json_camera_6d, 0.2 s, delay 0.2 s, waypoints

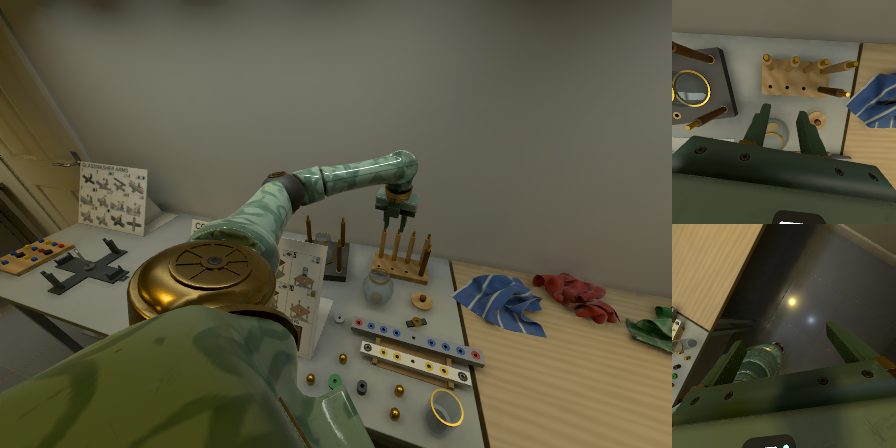R 430 348 -140, 33 67 66, 47 49 -74, 110. L 180 5 692, 11 69 72, 89 25 -38, 37. Base. Head 62 34. Camera 621, 0 -83 -56
{"right": {"position": [0.430, 0.348, -0.140], "rotation": [0.819, -0.553, 0.150, 0.467, 0.491, -0.735], "gripper": 0.110}, "left": {"position": [0.180, 0.005, 0.692], "rotation": [0.437, -0.682, 0.586, 0.893, 0.249, -0.376], "gripper": 0.037}, "base": [0.000, 0.000, 0.000], "head": [1.080, 0.593]}

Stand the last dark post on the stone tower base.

{"right": {"position": [0.431, 0.348, -0.139], "rotation": [0.817, -0.558, 0.144, 0.467, 0.493, -0.734], "gripper": 0.110}, "left": {"position": [0.276, 0.001, 0.683], "rotation": [0.639, -0.611, 0.467, 0.750, 0.361, -0.554], "gripper": 0.037}, "base": [0.000, 0.000, 0.000], "head": [1.077, 0.593]}
